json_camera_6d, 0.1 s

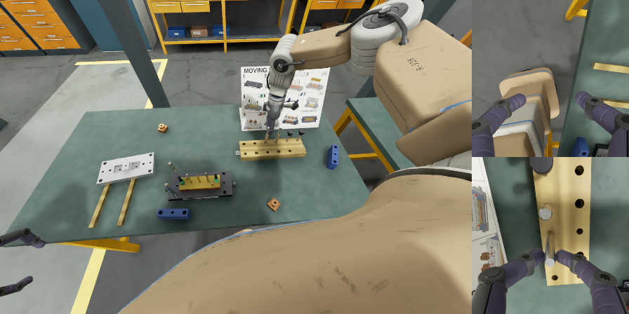R 143 -121 694, 0 56 83, -5 83 -56, 12, tips 0 -15 146, 0 13 147. L -493 253 385, 0 56 83, -25 -80 54, 58, tips 0 38 145, 0 -37 146. Base. Head -24 56. Camera 633, 0 -56 -83
{"right": {"position": [0.143, -0.121, 0.694], "rotation": [0.999, 0.047, -0.026, -0.053, 0.828, -0.558], "gripper": 0.012, "thumb": [0.000, -0.015, 0.146], "index": [0.000, 0.013, 0.147]}, "left": {"position": [-0.493, 0.253, 0.385], "rotation": [-0.969, 0.206, -0.136, -0.247, -0.802, 0.543], "gripper": 0.058, "thumb": [0.000, 0.038, 0.145], "index": [0.000, -0.037, 0.146]}, "base": [0.000, 0.000, 0.000], "head": [-0.426, 0.976]}

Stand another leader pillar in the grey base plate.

{"right": {"position": [0.143, -0.121, 0.694], "rotation": [0.999, 0.047, -0.026, -0.053, 0.828, -0.559], "gripper": 0.000, "thumb": [0.000, -0.009, 0.143], "index": [0.000, 0.003, 0.143]}, "left": {"position": [-0.493, 0.253, 0.385], "rotation": [-0.969, 0.207, -0.135, -0.247, -0.802, 0.543], "gripper": 0.058, "thumb": [0.000, 0.038, 0.146], "index": [0.000, -0.037, 0.147]}, "base": [0.000, 0.000, 0.000], "head": [-0.426, 0.976]}
